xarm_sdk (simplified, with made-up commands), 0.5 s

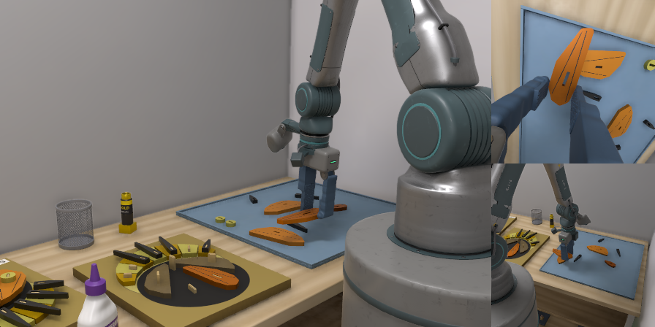R 447 -33 78, 9 0 -100, 98 19 9, 41. Base. Camera -544 662 472, 86 -46 -24, -47 -88 0
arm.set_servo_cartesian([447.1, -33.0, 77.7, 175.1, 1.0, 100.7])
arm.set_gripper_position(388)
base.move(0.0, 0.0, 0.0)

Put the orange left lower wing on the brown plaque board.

arm.set_servo_cartesian([406.3, 50.3, 77.6, 175.2, 0.4, 153.1])
arm.set_gripper_position(296)
base.move(0.1, 0.1, 0.0)
